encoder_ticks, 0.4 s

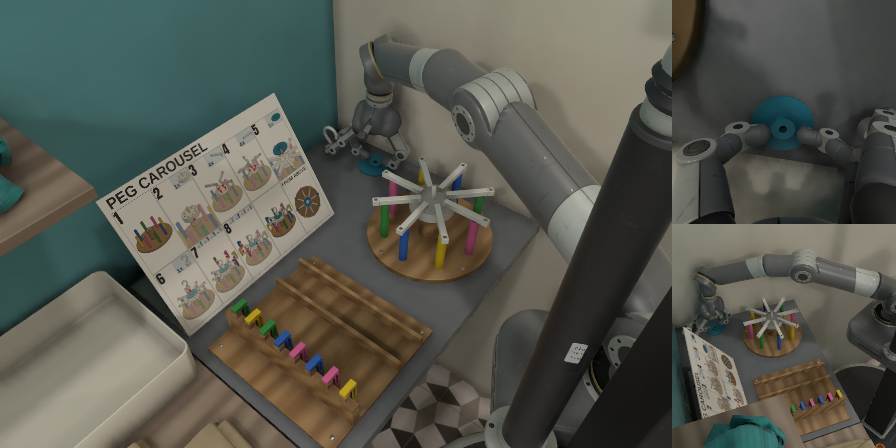R joints -43 65 -11 46 -11 80 -64, 646 480 7, 1 4 -100, 26 97 4, 32, tips 0 -29 158, 30 119 162, 0 27 160, -30 123 158. Torso joints 678. Base. Camera -388 292 847, 68 20 -71, 24 -97 -4
1559,2786,1926,2575,1925,2960,1322,32,0,-29,158,30,119,162,0,27,160,-30,123,158,678,0,0,2048

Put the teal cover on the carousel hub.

1559,2788,1928,2577,1927,2953,1324,30,0,-27,158,30,124,156,0,25,160,-30,125,158,678,0,0,2048
